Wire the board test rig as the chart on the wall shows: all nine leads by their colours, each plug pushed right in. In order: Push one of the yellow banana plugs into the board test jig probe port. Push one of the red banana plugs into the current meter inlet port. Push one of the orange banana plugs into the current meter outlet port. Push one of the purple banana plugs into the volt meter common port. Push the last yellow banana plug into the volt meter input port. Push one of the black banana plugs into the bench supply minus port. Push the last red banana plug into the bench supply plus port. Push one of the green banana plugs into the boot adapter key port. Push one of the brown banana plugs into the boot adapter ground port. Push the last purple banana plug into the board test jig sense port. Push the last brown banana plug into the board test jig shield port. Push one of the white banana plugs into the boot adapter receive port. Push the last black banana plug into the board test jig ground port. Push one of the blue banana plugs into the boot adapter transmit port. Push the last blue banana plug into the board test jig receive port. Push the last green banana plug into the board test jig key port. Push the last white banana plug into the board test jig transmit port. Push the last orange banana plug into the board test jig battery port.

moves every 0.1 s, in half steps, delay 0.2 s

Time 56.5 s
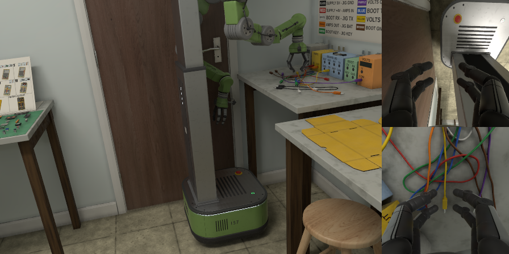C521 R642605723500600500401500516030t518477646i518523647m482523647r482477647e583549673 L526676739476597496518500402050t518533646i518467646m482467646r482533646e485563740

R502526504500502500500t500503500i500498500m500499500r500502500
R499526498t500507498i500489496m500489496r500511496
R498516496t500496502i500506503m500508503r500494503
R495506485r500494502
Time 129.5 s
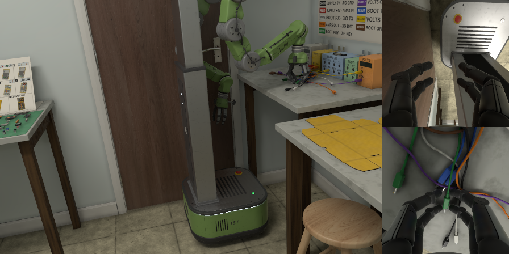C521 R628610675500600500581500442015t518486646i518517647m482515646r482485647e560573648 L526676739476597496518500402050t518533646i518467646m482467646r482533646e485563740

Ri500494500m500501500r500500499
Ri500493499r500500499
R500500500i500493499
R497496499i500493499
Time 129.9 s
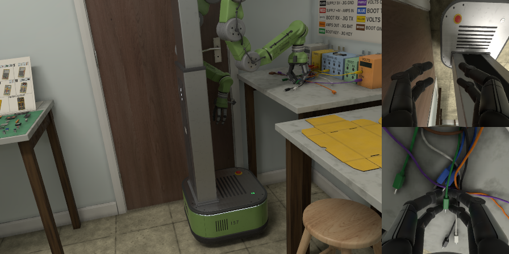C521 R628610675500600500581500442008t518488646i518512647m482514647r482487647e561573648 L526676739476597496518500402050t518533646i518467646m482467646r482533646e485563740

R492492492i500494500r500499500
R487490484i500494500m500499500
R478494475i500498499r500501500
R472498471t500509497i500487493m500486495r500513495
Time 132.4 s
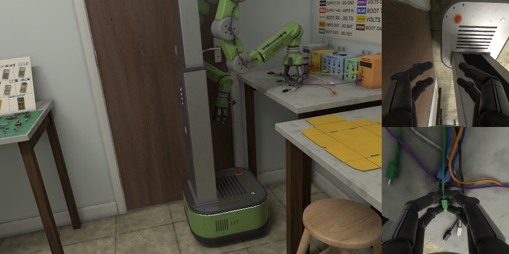C521 R619609665500600500581500442000t518492645i518501645m482511645r482489645e549573644 L526676739476597496518500402050t518533646i518467646m482467646r482533646e485563740

R485500487
hold
hold
hold
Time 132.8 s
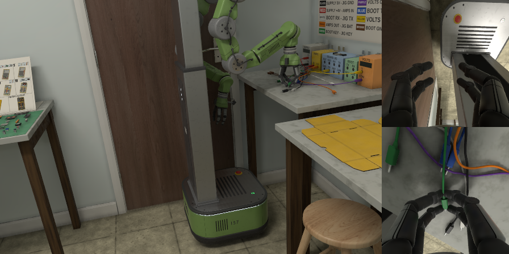C521 R614609662500600500581500442000t518492645i518501645m482511645r482489645e544573643 L526676739476597496518500402050t518533646i518467646m482467646r482533646e485563740

hold
hold
R501504502t500523486i500466474m500464477r500536476
R502508506t500513493i500481487m500477488r500524488
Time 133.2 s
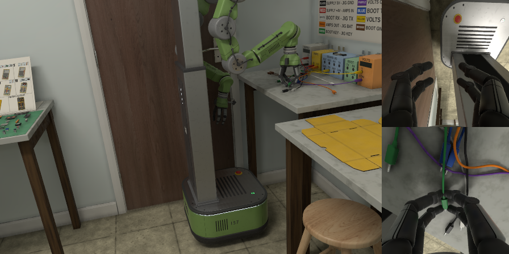C521 R614609662500600500581500442000t518492645i518501645m482511645r482489645e544573643 L526676739476597496518500402050t518533646i518467646m482467646r482533646e485563740

R505508507t500499500i500503498m500496498r500505498
R505502507t500492502i500515501m500506501r500494501
R506500508t500490502i500517502m500507501r500494501
R507500512t500493502i500516502m500506501r500494501
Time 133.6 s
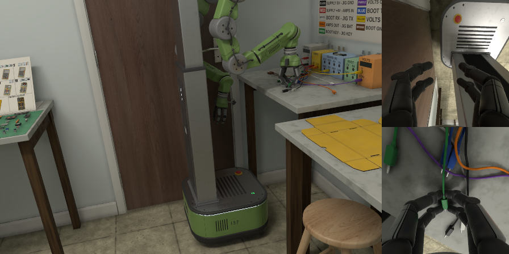C521 R615610662500600500581500442000t518491645i518502645m482511645r482489646e545573643 L526676739476597496518500402050t518533646i518467646m482467646r482533646e485563740

R510500513m500503501r500495501
R510500513i500501501m500501501r500496501
R506502508i500498500m500499500
Ri500497500
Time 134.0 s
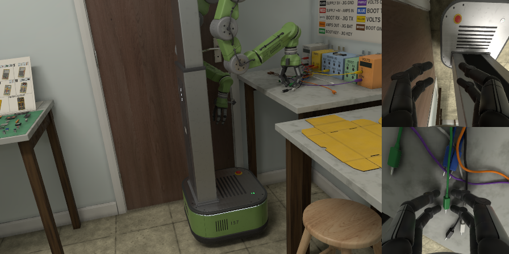C521 R616610665500600500581500442021t518483647i518520646m482518646r482483646e547574643 L526676739476597496518500402050t518533646i518467646m482467646r482533646e485563740

Ri500497500
R500502500
Rr500499501
R501502502t500503500i500497500m500497500r500502500
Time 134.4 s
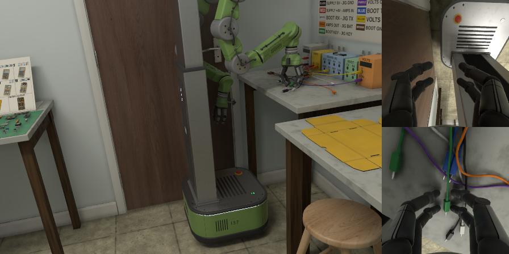C521 R617610666500600500581500442019t518483647i518518647m482517647r482482647e548574644 L526676739476597496518500402050t518533646i518467646m482467646r482533646e485563740

R507502510t500506500i500495500m500495500r500505500
R511502515i500495500r500505500
R508502508t500505500i500495500m500495500r500505500
R501504497t500505500i500495500m500495500r500505500
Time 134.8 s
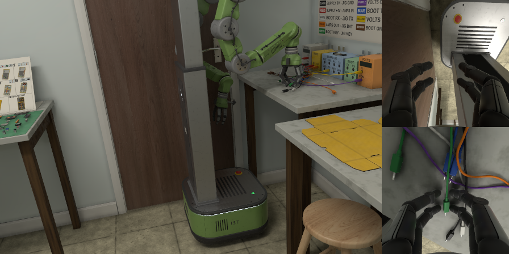C521 R617610667500600500581500442013t518486647i518514647m482515646r482484647e549574644 L526676739476597496518500402050t518533646i518467646m482467646r482533646e485563740

R498504494t500505500i500495500m500501500r500501500
R498506494t500505500i500495500m500501500r500500499
Rt500506500i500494500
hold
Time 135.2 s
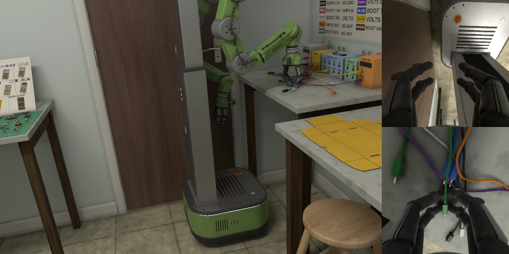C521 R618610668500600500581500442002t518492647i518509647m482512647r482486647e550574644 L526676739476597496518500402050t518533646i518467646m482467646r482533646e485563740

R498508496t500503499i500497499m500499500
Rt500514493i500481491m500482493r500517494
Rt500524485i500466479m500468482r500531484
Rt500531479i500457468m500460472r500540474
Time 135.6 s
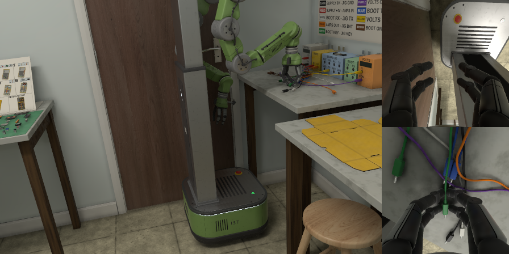C521 R618610668501600501581500442000t518494648i518508648m482513647r482486646e550574644 L526676739476597496518500402050t518533646i518467646m482467646r482533646e485563740

hold
Rt500527481i500461470
hold
hold
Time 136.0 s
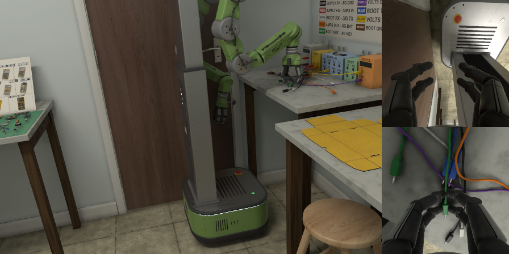C521 R618610667501600500581500442000t519498646i518506646m482510646r482489645e550574644 L526676739476597496518500402050t518533646i518467646m482467646r482533646e485563740

R499488498499496503500r500538475
R501470497499486503500
R512458497500458500500e511460504 Le500502500
R524458494500428500500e515446504 Le500504500
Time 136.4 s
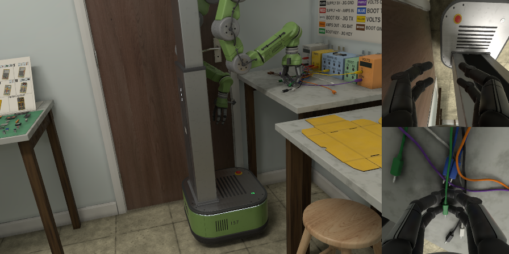C521 R618610667500600500582500442000t519497646i518506646m482510646r482489645e550573644 L526676739476597496518500402050t518533646i518467646m482467646r482533646e485563740

R543468488500414500500e527442508 Le500504500
R559480485500412500500e542454510 Le499502498
R569490483502412499500
R572496484501410497500
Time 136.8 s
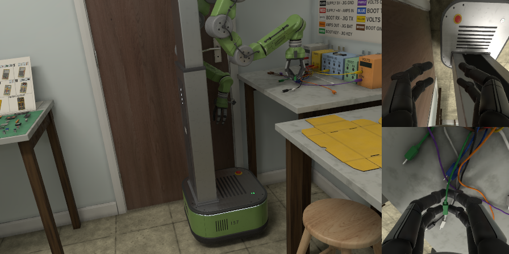C521 R623602666499600500599501484000t519497646i518506646m482510646r482489645e554564645 L526676739476597496518500402050t518533646i518467646m482467646r482533646e485564740

R570498485501410497500
R570498485499412498500
R569498483499412498500
R569498483501410497500
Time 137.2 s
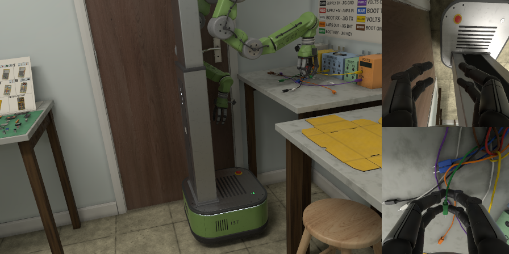C521 R638601663499600500588501547000t519497646i518506646m482510646r482489645e565558647 L526676739476597496518500402050t518533646i518467646m482467646r482533646e484564740

R569498483501410497500
R567498484501412497500
R564500487501412497500
R559502490499416498500
